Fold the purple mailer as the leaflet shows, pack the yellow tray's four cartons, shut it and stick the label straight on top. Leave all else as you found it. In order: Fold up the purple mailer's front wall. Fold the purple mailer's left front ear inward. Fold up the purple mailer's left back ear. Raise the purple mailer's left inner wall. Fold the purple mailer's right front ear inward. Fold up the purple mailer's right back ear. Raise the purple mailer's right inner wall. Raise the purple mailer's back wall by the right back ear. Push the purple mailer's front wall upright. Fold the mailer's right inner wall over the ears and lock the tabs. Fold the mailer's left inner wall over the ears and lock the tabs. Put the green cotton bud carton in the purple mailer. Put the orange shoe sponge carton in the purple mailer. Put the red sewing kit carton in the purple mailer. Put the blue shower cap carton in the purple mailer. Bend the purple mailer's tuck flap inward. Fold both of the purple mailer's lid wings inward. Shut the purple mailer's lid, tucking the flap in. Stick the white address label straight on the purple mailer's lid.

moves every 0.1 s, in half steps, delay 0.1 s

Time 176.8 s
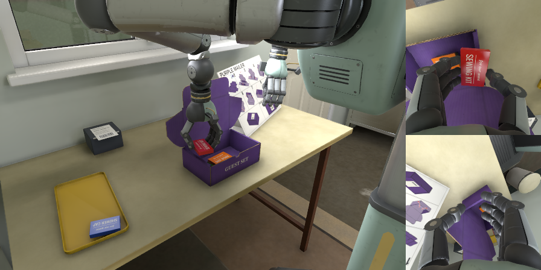C528 R559593478487598488515491402029t500475645i523523647m500523646r477523647e628496522 L501613439500600499410499457045t500533645i523469646m500469646r477470646e457511387

L559516554503468499500e540496583
L552528549502472501500e538518571
L540552536500482500500e533542555
L528570523500492500500e525550537
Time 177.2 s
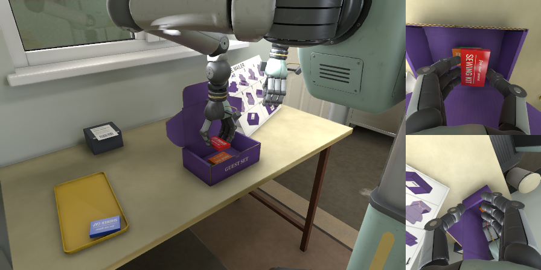C528 R559593478487598488515490402029t500475645i523523647m500523646r477523647e628496522 L514619451500600500422500438045t500533645i523469646m500469646r477470646e465512406

L515564512e518546521
L505546504e508546503
L501526498
L501512496
